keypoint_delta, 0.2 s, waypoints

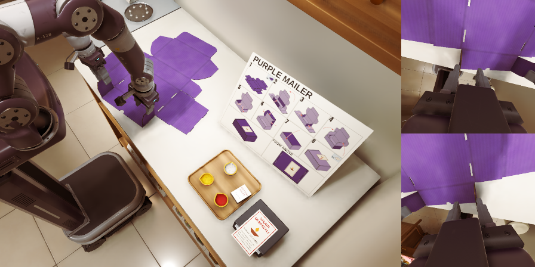R -209 828 586, -16 98 13, 76 21 -61, 40. L -380 828 718, 19 97 -13, 76 -23 -60, 40. Base. Camera 917, -1 87 49, 100 1 0

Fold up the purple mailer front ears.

R490513506484490512488501508 L510512492515490487510501491 B500500500
